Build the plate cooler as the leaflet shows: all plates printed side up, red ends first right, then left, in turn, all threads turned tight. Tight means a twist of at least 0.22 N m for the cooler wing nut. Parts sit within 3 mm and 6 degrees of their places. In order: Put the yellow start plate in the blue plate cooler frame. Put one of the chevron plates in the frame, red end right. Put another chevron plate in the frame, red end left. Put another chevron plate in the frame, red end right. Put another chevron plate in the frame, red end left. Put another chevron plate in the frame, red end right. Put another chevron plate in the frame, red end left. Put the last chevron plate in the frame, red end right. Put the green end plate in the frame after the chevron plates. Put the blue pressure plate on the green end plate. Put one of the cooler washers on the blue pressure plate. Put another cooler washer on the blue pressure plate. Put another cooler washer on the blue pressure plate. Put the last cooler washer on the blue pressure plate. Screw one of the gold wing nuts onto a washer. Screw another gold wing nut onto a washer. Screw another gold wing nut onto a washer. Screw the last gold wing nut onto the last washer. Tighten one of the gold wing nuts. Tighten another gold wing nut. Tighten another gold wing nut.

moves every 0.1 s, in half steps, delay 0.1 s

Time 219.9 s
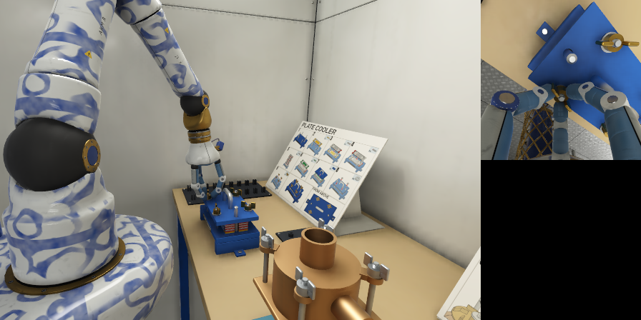C514 R478567429512599501547495412014t500485646i514508646m488507646e439445384

R502500501502522499500
Rm506496497
Rt500505498i493496497m504497498
Rt500503498i495497497m503498498
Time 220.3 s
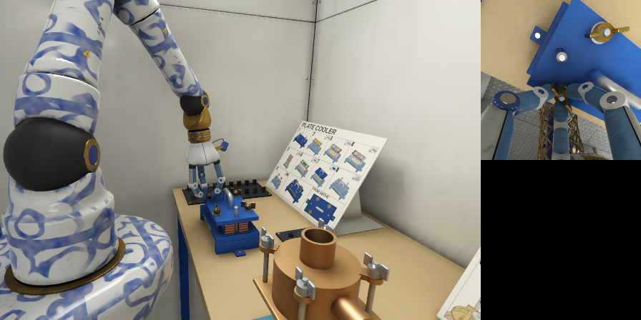C514 R478567429512599500534496406013t500485646i513508646m489507646e437445385

R504500501502502499500t500502499i497498498m501499500
R504500501502518499500t500501499m500499500
R504498501504536501500t500503499i496498498m502498499
R504500501506546500500i495497498m505498498
